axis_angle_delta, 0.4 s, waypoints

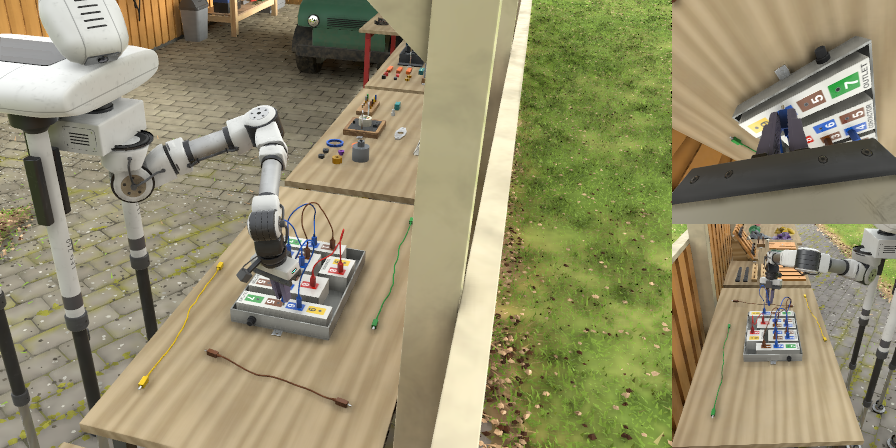R 683 -97 110, 9 23 -97, -95 31 -1, 12. Base. Camera 1152 -1315 1026, -24 84 -48, 96 28 2

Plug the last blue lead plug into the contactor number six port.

position: -2.6 7.6 0.9; rotation: 0.60 -0.30 -0.74 26.5; gripper: 0.0
base: 0.0 0.0 0.0
